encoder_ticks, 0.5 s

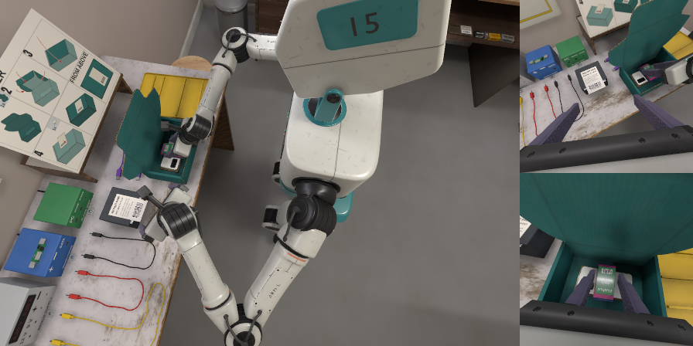R joints 79 10 -96 92 -138 79 88, 559 26 861, 59 2 -80, 3 -100 0, 54. L joints 42 65 -23 129 -110 89 30, 470 274 1008, 53 -18 -83, -31 -95 0, 128. Torso joints 348. Base. Camera 155 373 1792, 5 -32 -94, -98 -20 2
2949,2156,952,3093,480,2944,3050,54,2528,2783,1783,3518,796,3065,2391,128,348,0,0,2048

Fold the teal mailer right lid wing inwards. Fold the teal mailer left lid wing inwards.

3024,2216,1016,3162,595,2975,2930,24,2529,2782,1783,3518,796,3066,2391,128,348,0,0,2048
